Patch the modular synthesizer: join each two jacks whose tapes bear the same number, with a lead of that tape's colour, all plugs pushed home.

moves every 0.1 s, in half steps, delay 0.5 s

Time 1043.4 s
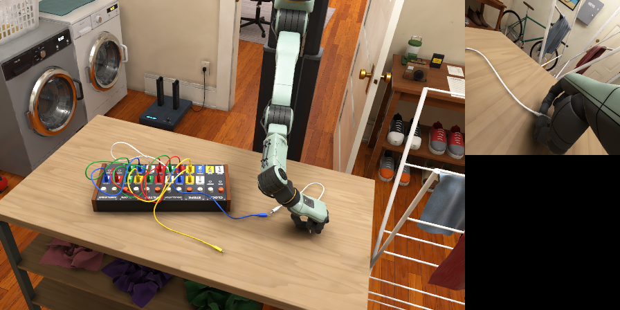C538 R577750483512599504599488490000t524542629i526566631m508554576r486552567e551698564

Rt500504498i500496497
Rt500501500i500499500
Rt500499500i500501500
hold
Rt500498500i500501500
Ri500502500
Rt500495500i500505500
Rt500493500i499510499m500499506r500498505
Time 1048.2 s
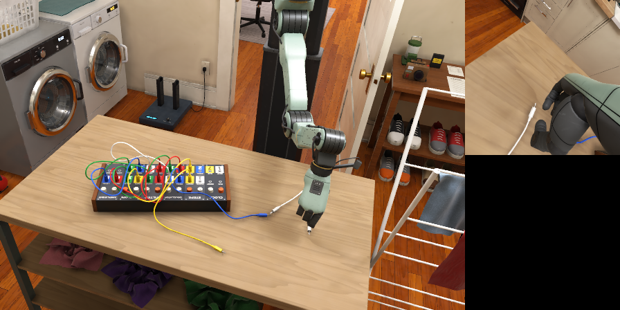C538 R576733485504594535465534413013t522534629i523579631m508553589r486548580e571706570

R503502512477552513500
R501500513475550514500
R503500514474548515500
R504502516474546515500
R503514514475538514500
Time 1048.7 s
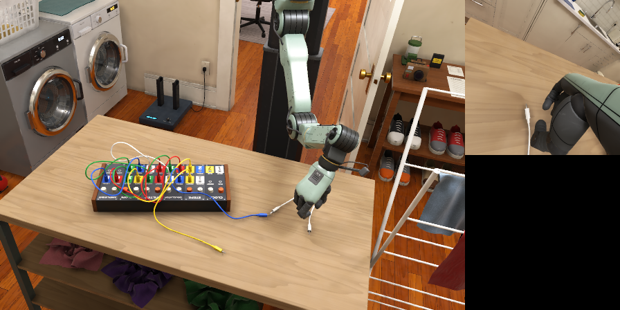C538 R576733487508599513422514439013t522534629i523579631m508553589r486548580e577711576

R502526510480528510500
R502538506490516506500
R499544503
R500528500
R500510500
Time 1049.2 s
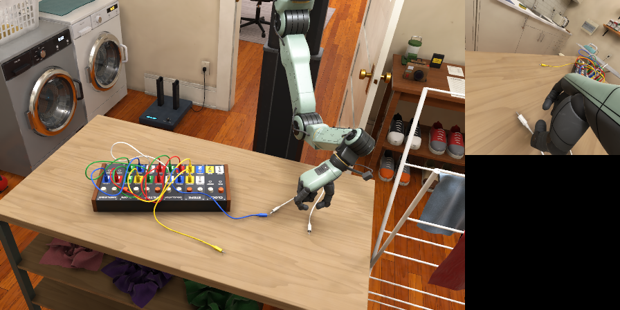C538 R576733489496599487402493481013t522534629i523579631m508553589r486548580e583714581

hold
hold
R499514481499496498500
R499528464497494499500
R498530467
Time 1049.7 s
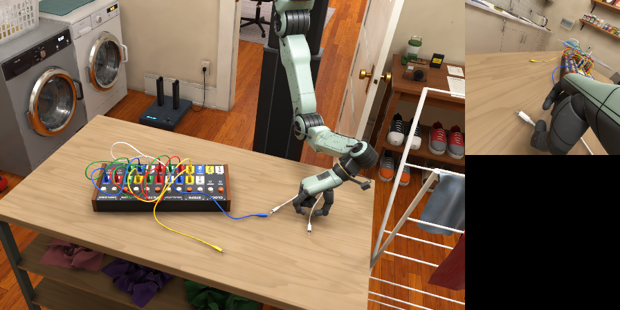C538 R576742491488597479401487496013t522534629i523579631m508553589r486548580e585717585

R498524479
R501520491
R501516497
R500510500
R500506500
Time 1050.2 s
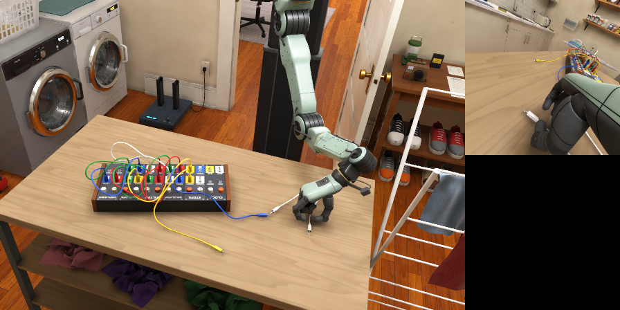C538 R576746486489597478401487493013t522534629i523579631m508553589r486549580e584716584

hold
hold
Rt500501501i500498500
Rt500504501i501495500
hold
Ri501495500
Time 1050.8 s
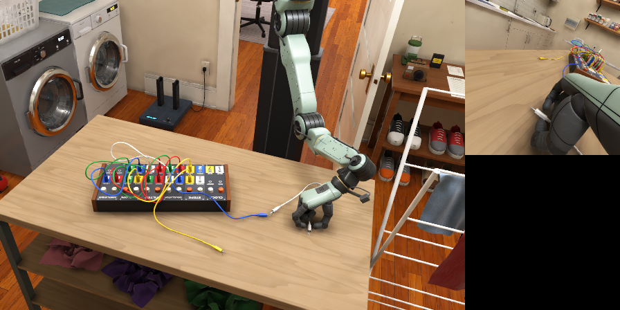C538 R576750484489597478401488493012t522534628i523579631m508553589r486549580e584715583

Ri500495500
Rt499501500i500495500
R498502501t499502500i500495500
Rt500502500i501495500
Rt500503500i501495500
Rt500500501i500500499
Rt500503499i500497498m500500499r500500499
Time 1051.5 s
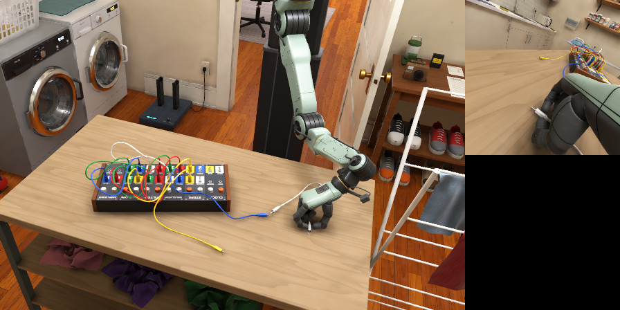C538 R576750484489597478401488493005t523538629i524573631m508553589r486549580e584715583

R500504500m500500498r500500498
Rt500504498i501496498m500500497r500500497
hold
Ri500496499m500500498
Rr500500499
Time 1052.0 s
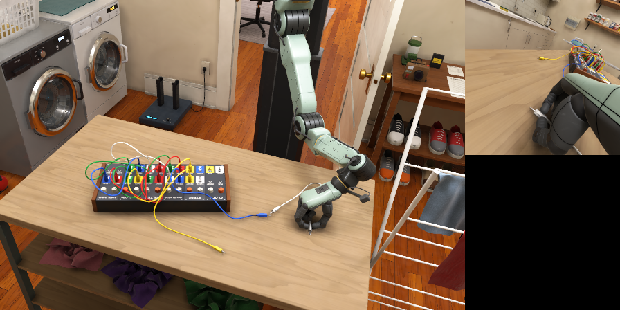C538 R576750484489597478401487494001t522540629i525567631m508553589r486549580e584715583

hold
hold
R500478500498500501500
R498452501494500500500
R498426505487500499500t501504499i501496498
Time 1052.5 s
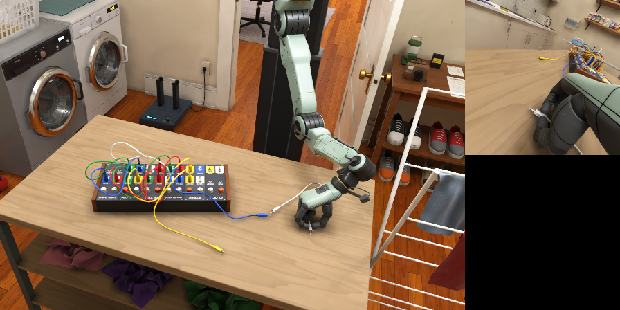C538 R576751484489597478401487494000t522541628i525567630m508553586r486549577e584715583

R494410513482500498500t501505499i501495498
R490398523477500501500t501506498m500500499
R485394532472500500500i501494497r500501499
R483392539470500499500t501507497i501493496
R480390542468502500500
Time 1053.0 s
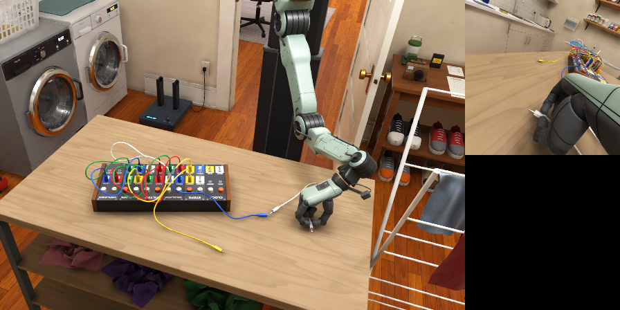C538 R576747484489597476401487494000t522541628i525566631m508553585r486549576e584715583

R479392545464502501500t502508497i502492496m500500499r500500499
R479394545462502502500t502509496i502491495
R480392542462502502500
R481390540462500502500
R484390534462500502500t502511495i502490494m500500499r500500499
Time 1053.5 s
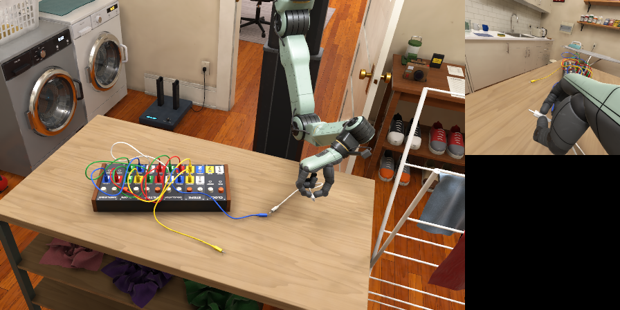C538 R573717490490588454401487496000t522542628i525566631m508553585r486549575e583720589

R486390529464502501500
R491386521464502501500i501488493
R494386513467502502500t502512495m500500499r500500499
R497386508471502503500
R498388505474500504500t502513494i503487492m500500499
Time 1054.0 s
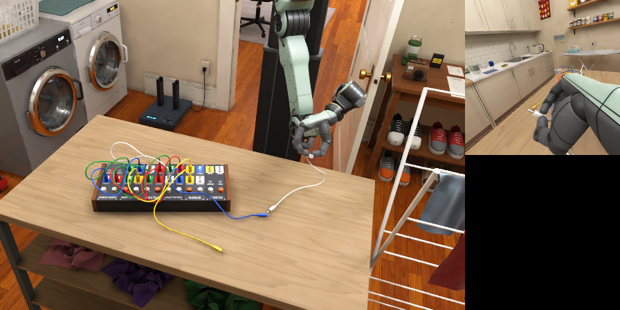C538 R567687501490567426401486502000t522542628i525566631m508553584r486549574e583723595

R499398503477500503500
R500414500484498502500t502514493i503486491m500500499r500501499
R499434496492490501500
R496450495499480503500t503515492i503485490m500500499
R491458493500472506500
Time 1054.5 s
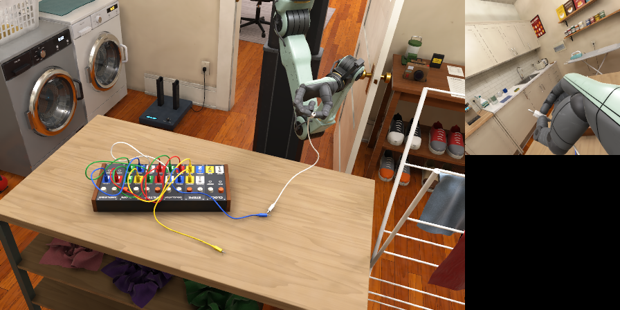C538 R565655505488541410401486507000t522542629i525566631m508553582r486549573e588718588

R489462487499466509500t503516491i503483489m500500498r500500498
R489464483499462513500m500501497
R487466479499460520500t503517491
R486466475500460528500t503518490i504482488m500500499
R485470474501462534500
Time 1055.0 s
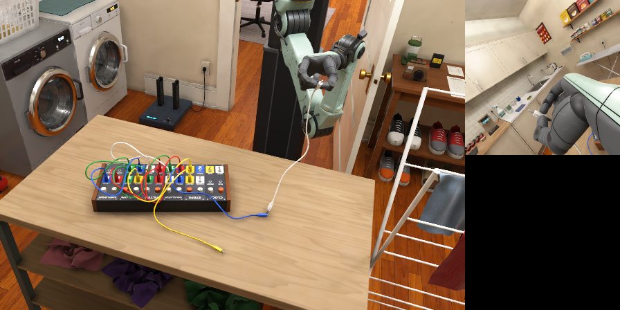C538 R565632505495530405401485501000t522543629i525566632m508553581r486550572e591708577

R484474470503462540500t503519489i504481487
R485476467505462545500
R484482465508466553500
R483486462509468556500t504520489i504480486
R485490461510468558500
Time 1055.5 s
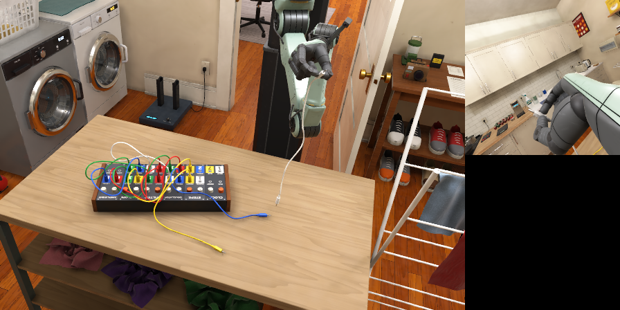C538 R563623500522533408411470467000t522543629i525566632m508554578r486550570e575703568

R486496460511470560500t504521488i504479485m500500499r500501499
R486502460512472562500
R486506460513470561500t504522487i505478484
R489512461515470559500
R488516464514468557500t504523486i505477483m500501499r500500499
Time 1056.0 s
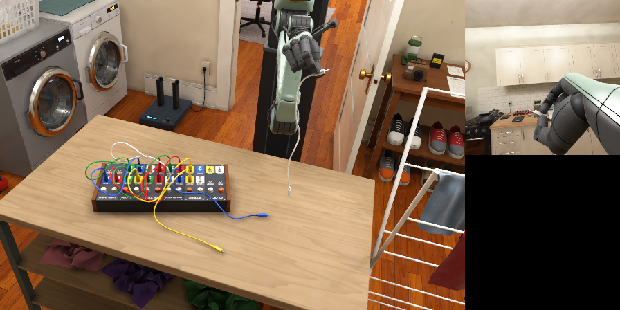C538 R560618492532549419443442442000t522543629i525566632m508553579r486550570e554695561

R489522468514466552500
R490526470514466546500t504524485
R492530473513464538500i506476482m500500499
R492532475511464532500
R493534481508464527500
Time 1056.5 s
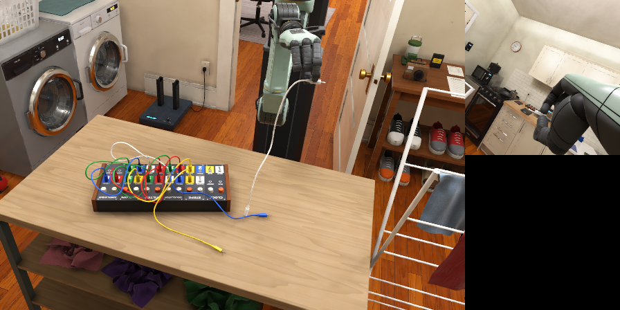C538 R555619481514575435505434425000t522543629i525566631m508553578r486551569e543681555

R494536485508466520500
R496540491504470516500
R498542494501474513500
R491562499497484508500
R484578504495496504500t504522487i505478484m500500499r500501499
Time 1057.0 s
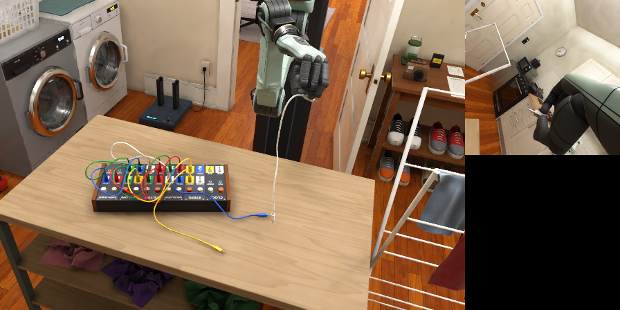C538 R552626474501585447551454427000t522543629i525566631m508554576r486551568e538671551

R487558505t503517491i504482488r500501498
R494520502498500501500t503513493i503486491m500501498
Rt502511494i502488492m500501499
hold
Rm500500501r500500501
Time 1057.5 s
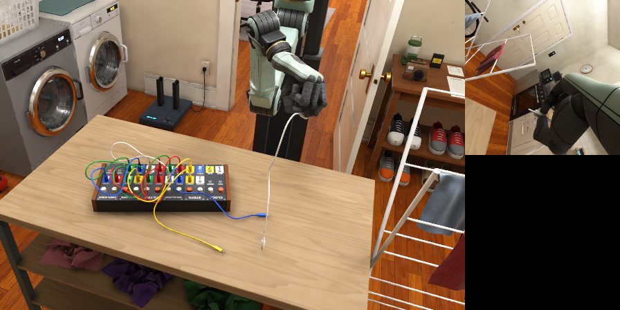C538 R551640471500586449577467445000t522543628i525566631m508554576r486551568e535673553

hold
hold
hold
hold
hold
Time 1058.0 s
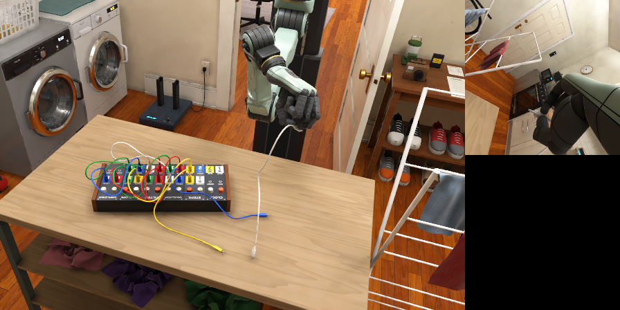C538 R549647472500585448577467446000t523542629i525566631m508555574r486552566e535680556

hold
R478546509495502504500
R454590518490504508500
R433602526487504510500t502514493i503485491
R421590533487504511500t503517492i504483489
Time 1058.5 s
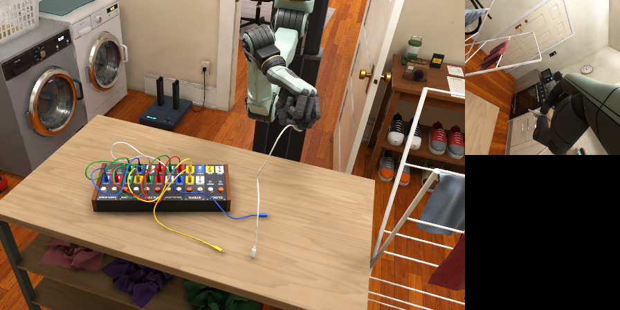C538 R549647472500585448577467445000t523542629i525566631m508555575r486552567e535680556

R416580542494506513500
R413570547499506513500t502513494i503486491r500500499
R411564552507506512500t502516492i503484490
R410558555513506510500t502513493i503487491
R410558555518506508500t502516492i503484490
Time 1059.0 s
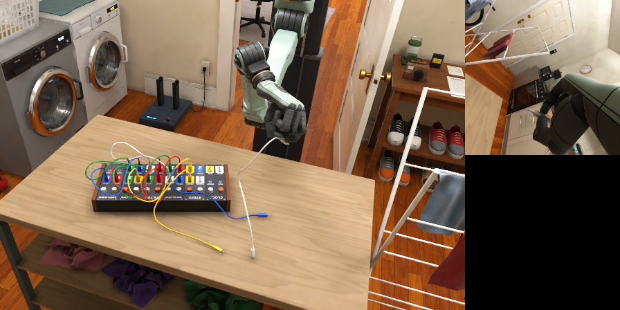C538 R542659474495583444577468446000t523542629i525566631m508555575r486552567e533694566

R414566553526506507500t503518490i504482487r500500501
R418572549529504503500t503521488i504480485
R423578545530504501500t504523487i505478484
R428584541530504499500t504525485i506476482
R432586540525504499500
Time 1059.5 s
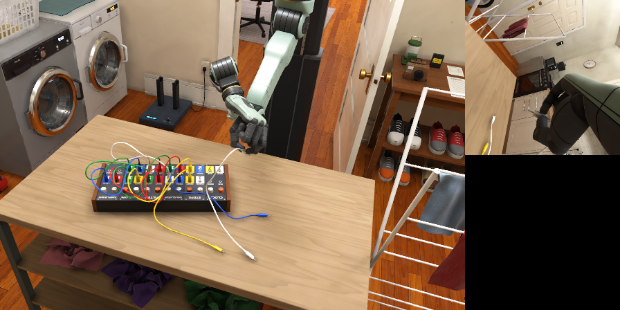C538 R515681488482581444578476442000t523542629i525566632m508555575r486552566e525707581

R445582541513502506500
R460572540497502514500
R480554536479502523500t504523486i506477483
R496540534467500530500t503521488i505479485
R505534528464500534500t503522487i505478484
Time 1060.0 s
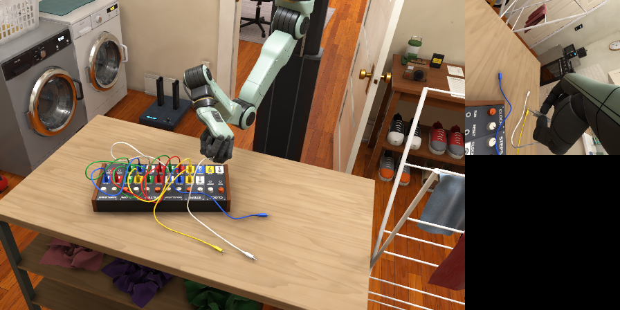C538 R493703503479592467576494435000t523543629i525566631m508555575r486552567e517708588

R504532522467502530500t504525485i506476482
R502528516473502524500
R500522511481500518500t504524486
R500512506489500511500t503520489i505480486m500500499r500500499
Rt503516492i504483489m500500498r500501498
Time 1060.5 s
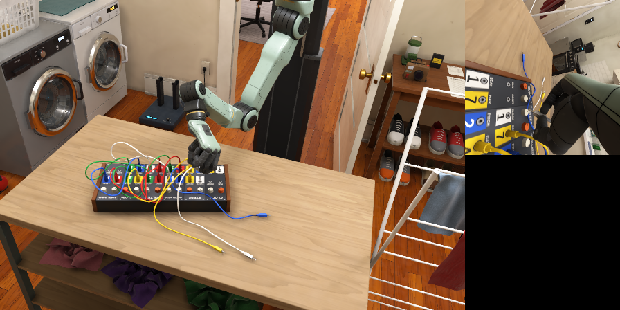C538 R483720513465584459575500434000t523543629i525565631m508555575r486552567e524721603

Rt502512494i503487491
Rt502511494i503488492m499500500
Rm500500501r500499501
hold
hold
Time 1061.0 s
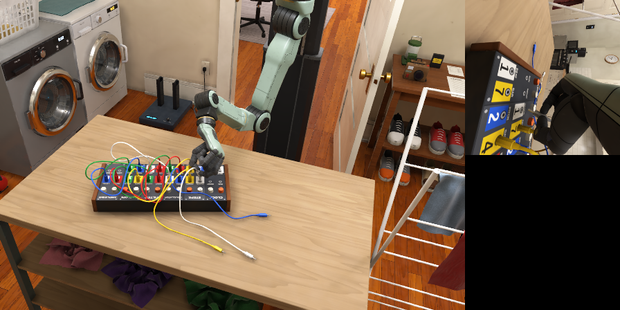C538 R482726516449565443575500433000t523543629i525566631m508555575r486552567e537731618

hold
hold
Rt503513494i495489493m500499501
hold
Rt504513493i495489493
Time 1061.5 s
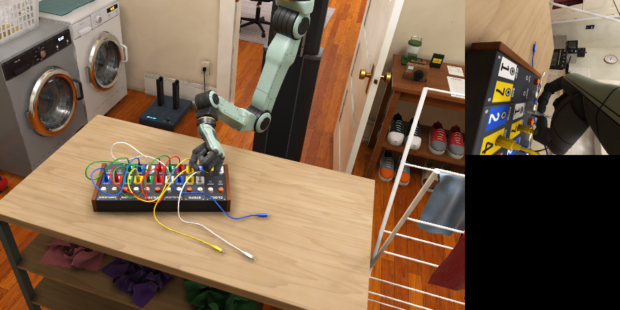C538 R483726516449565443575500433000t522542629i532564631m508555574r486552567e537732618

hold
hold
hold
Rt503513493i502489493
hold
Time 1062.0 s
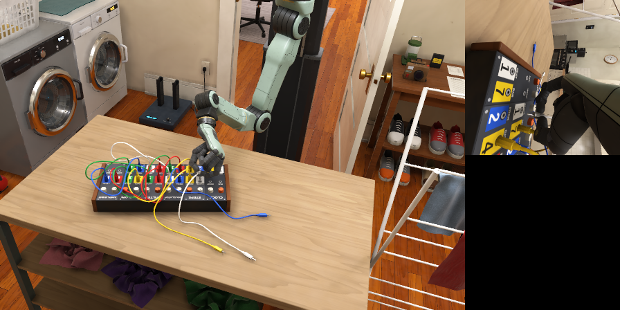C538 R483726516449565443575500433000t522542630i533563630m508554575r486552567e537732618

hold
hold
hold
hold
hold
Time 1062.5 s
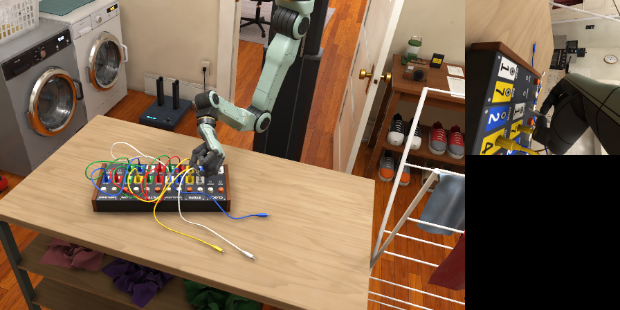C538 R483726516449565443575500433000t524542629i525565631m508554575r486552567e537732618

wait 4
R500498500
hold
Rt502512494
hold
hold
hold
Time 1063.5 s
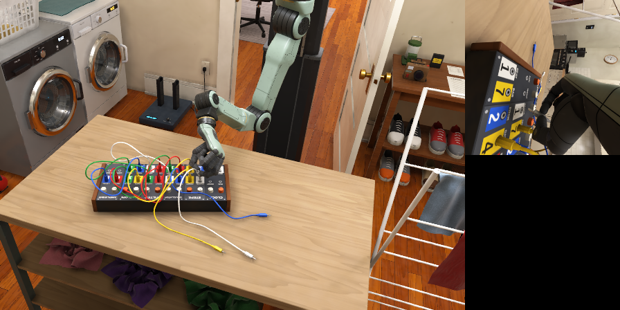C538 R483726516449565443575500433000t524542629i526565631m508554575r486552567e537732618

R501502502485500512500
R503506503472500522500
R507508506467500526500t503513494
R505508507467500526500t503516492i502486491
R505510507468498528500t503518491i502484490
R506510509469500525500t503516492i502486491
R503510507481500516500t503515492i502487491
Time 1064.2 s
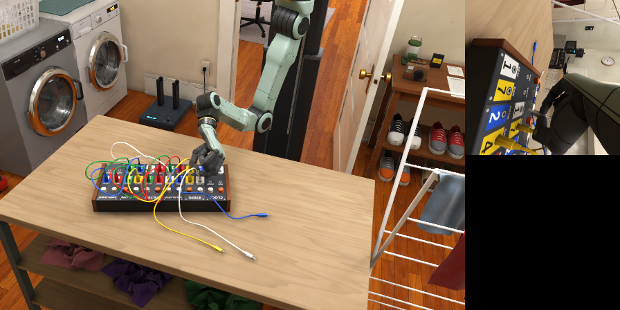C538 R482726516446557439575500434000t524542629i526565631m508554575r486552567e539733620

R500510504i502486491
R500510500498500501500t502512494i501489493
R499510498
R501508497i502490494
R502510499t502513493i502489493
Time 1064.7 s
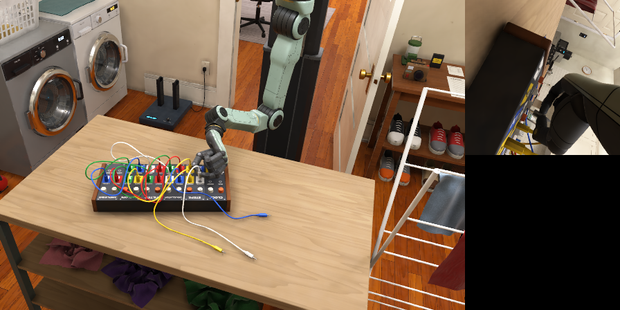C538 R484727517436524427575498434000t524542629i526565631m508554575r486552567e553737634

Rt503515492i503486491
Rt504517491i504484490
Rt504520489i504482488
Rt505522487i505480486
Rt505524486i505478485
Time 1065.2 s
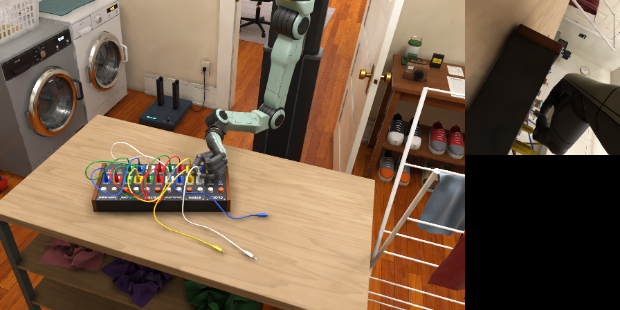C538 R483728517436522426575498434000t523542629i525565631m508554575r486552567e554738636

hold
Ri505478484
hold
hold
hold
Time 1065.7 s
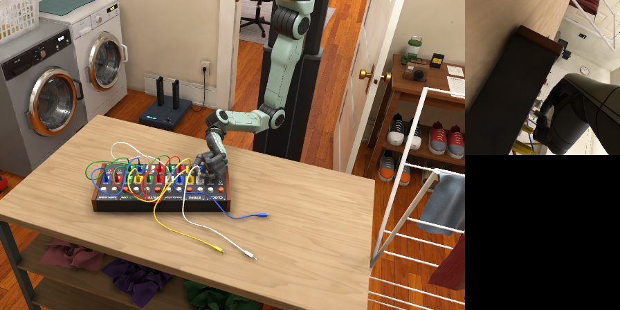C538 R484728517436522426575498434000t523542629i525566631m508554575r486552567e554738636

R500502500
R499494498
R499494496
R500496494t504522487i505479485
R500502496t503518490i504483488m500501499r500501499
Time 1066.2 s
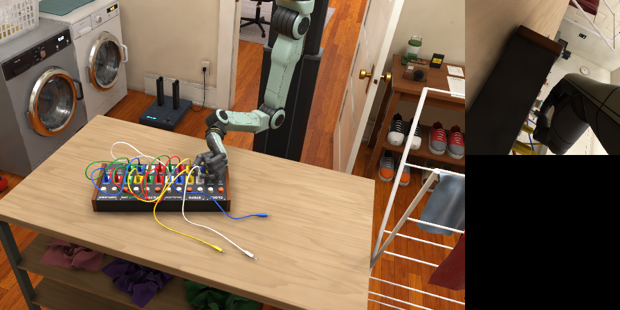C538 R484728517436522426575498434000t523543629i525566632m508554575r486552567e554738636

R500508500t502513493i503487491m500501498
R500510500t502511494i502489493m500501499
R500510500
R500510500t503513493i503487492m500500501r500499501
Rt503516491i503485490
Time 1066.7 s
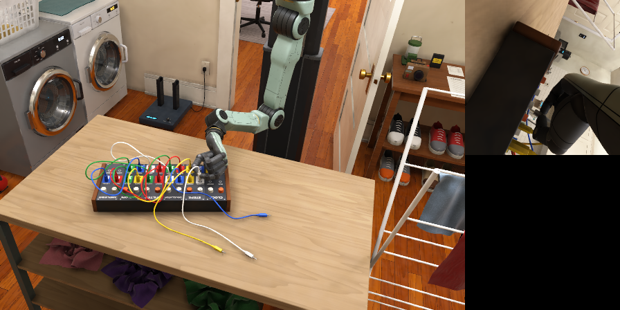C538 R483727517436522426575498434000t524543629i525566632m508554575r486552567e554738635

Rt503518490i504483488m500499501
Rt504520489i505481487
Rt504522487i504478484
Rt504523486i505478484
hold
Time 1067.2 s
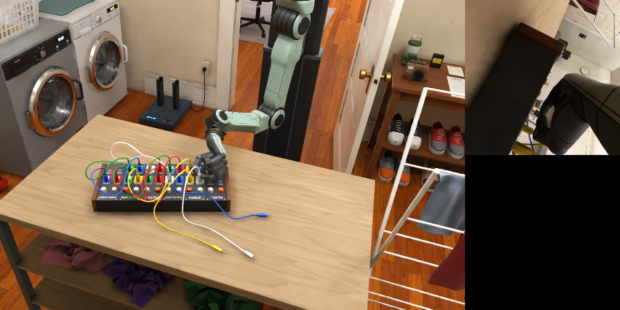C538 R483728517436522426575498434000t523542629i525566631m508555574r486552566e554738636

hold
hold
hold
hold
R498500501
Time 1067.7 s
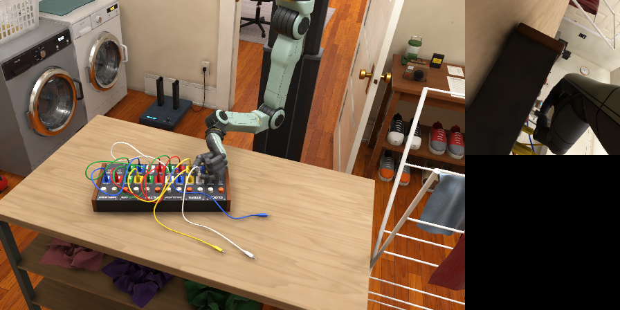C538 R483728517436522426575498434000t523543629i525566631m508554575r486552567e554738636

R499494503
R500494506
R502496510t503519489i504481487
R503502507t503515492i503484490m500501498r500501499
R501506502t502511495i502488493
R499508498i502489493m500500499
R499508498m500500501
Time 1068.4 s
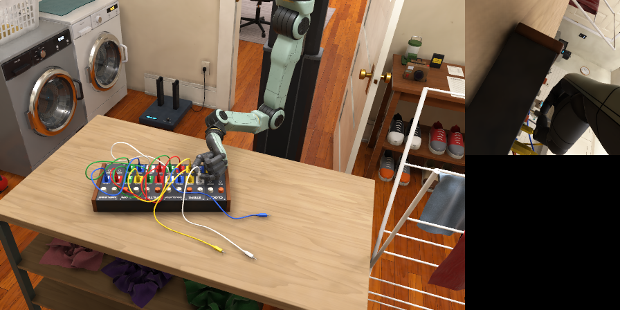C538 R483728517436522426575498434000t523543629i525566631m508554575r486552567e554738636

hold
Rt502512494i502488492r500499501
Rt503515493i503486491m500500501
Rt503517491i504484489
R500502500t503519489i504482487
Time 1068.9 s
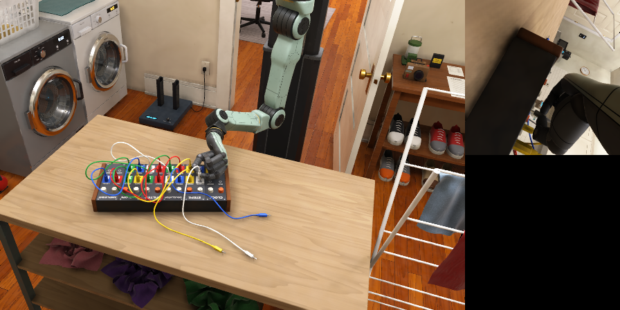C538 R483729518436522426575498434000t523542629i525566631m508555574r486553566e555738637

Rt504521488i505480486
Rt504523486i505478484
hold
hold
hold
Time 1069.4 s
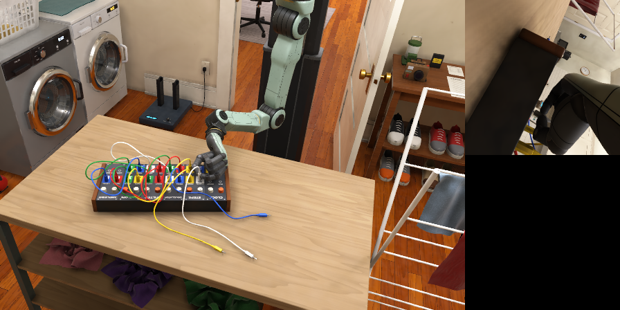C538 R484729518436522426575498434000t523542629i525566631m508555575r486552567e555738637

hold
R502504499
R504508500t504524485i506476482
R503512501t504525485
R501518502
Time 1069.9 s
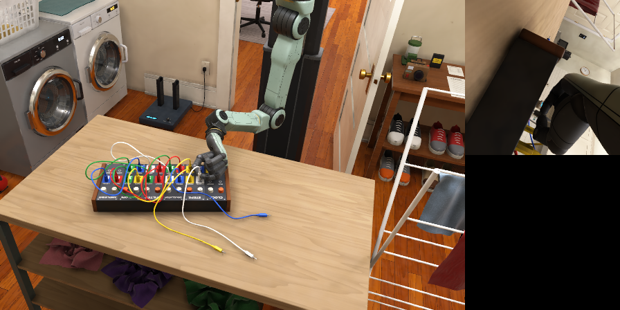C538 R484729518436522426575498434000t523543629i525566631m508555575r486552567e555738637

R500520500
R500524500
R500526500
R500524500
hold
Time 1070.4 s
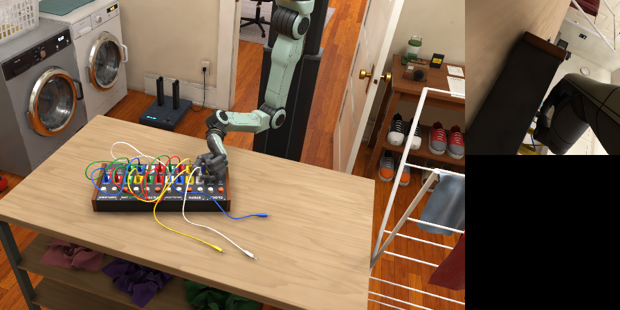C538 R484730518436522426575498434000t523543629i525566632m508555575r486552567e555738637

Rt505524485
hold
hold
R500510500t502513493i503486492
R499500498500500500500t501500500i500499500
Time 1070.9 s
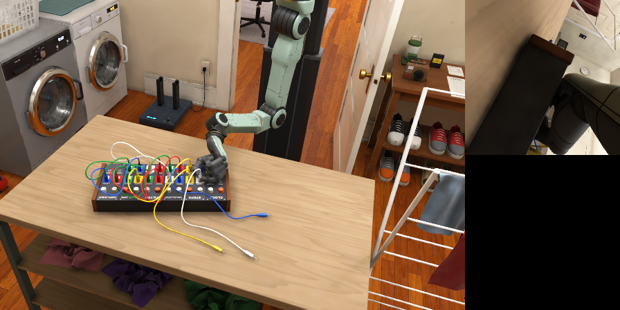C538 R484732518436521426575497434000t521543629i525566632m508555575r486552567e556738637

Rt500499500i500501500
hold
Rt500499500i500501500
Rt500499500i500501500
Rt500495500i499505500m500500501r500500501
R500498500t501490500i499511498m500499506r500498506
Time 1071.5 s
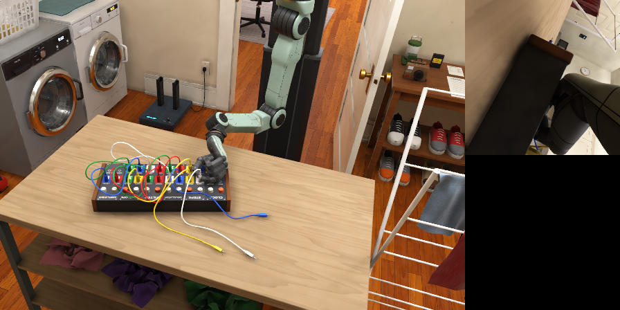C538 R484732518436522426575498434000t521543629i524566632m508555575r486552567e555738637

R500498500t501489501i499513498m500497509r500497508
Rt501495500i499507499m500498509r500497508
Rm500499508r500499506
Rr500500505
Ri500499500m499500503
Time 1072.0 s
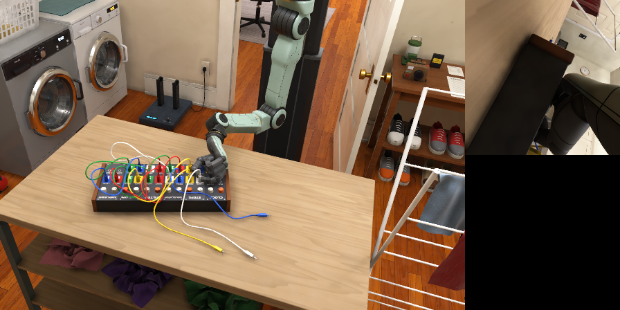C538 R484732518436522426575497434004t521539629i524570632m508555576r486552568e556738638

Rm499500502
R501496504
R513482516
R526462528
R539438523500498496500t500501500
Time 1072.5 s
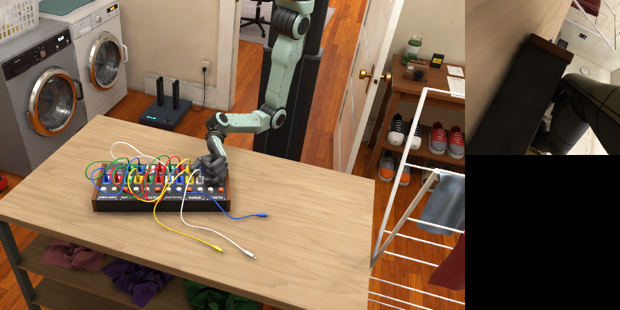C538 R484732518436522426575498434013t522533629i523579631m508552588r486548579e556738637

R547424509500496489500
R554436483505496474500
R557456460508496460500
R553470455511500453500
R548482459515502451500
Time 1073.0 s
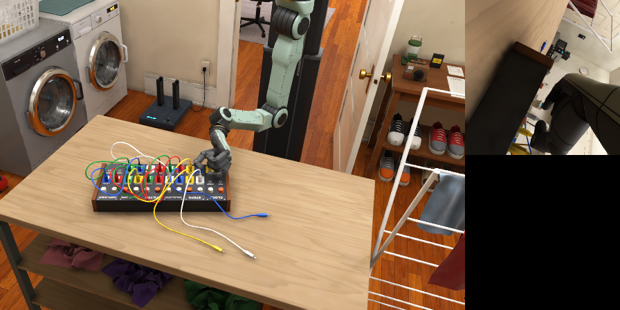C538 R488726522436522426575497434014t522533629i523579631m507552589r486549579e558738640

R545490463517506450500
R540498465519510450500
R538506466521514449500
R536510466521516451500
R536514466522518453500
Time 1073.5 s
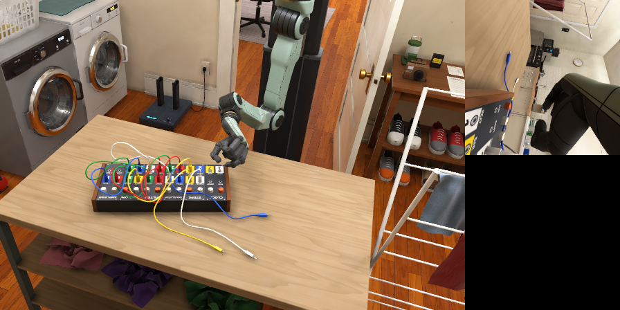C538 R503713515448546428572478434013t522534629i523579631m507552589r486549579e553737633

R536518466525520454500
R534526467525522456500
R534532467528524457500
R538538466530524460500
R541544462531524464500
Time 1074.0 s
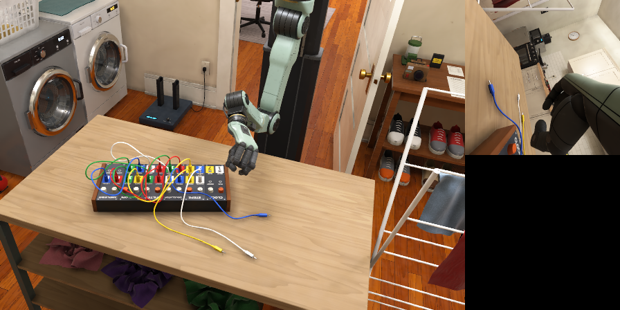C538 R515716506470578445549463421013t522534629i523579631m507552589r486549579e547734619

R536554466529520469500
R528564474523514478500
R518562484515508488500
R509552494
R501534502
